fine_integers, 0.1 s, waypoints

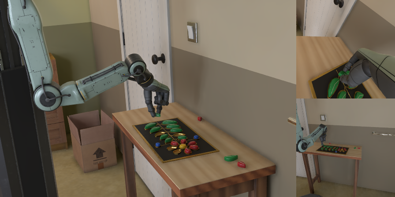R 298 406 64, -1 1 -100, 7 100 1, 4, tips 20 40 149, 21 73 151, 8 53 76, -13 51 68. Base. Camera 1218 -773 575, -60 74 -29, 79 61 -7
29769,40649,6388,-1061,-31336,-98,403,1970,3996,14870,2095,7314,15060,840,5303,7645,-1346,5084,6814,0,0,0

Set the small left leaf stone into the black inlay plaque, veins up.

32770,39537,6331,-59,-31409,-10,0,2026,4830,14629,2217,6512,14751,832,5302,7630,-1344,5087,6805,59,-2,1
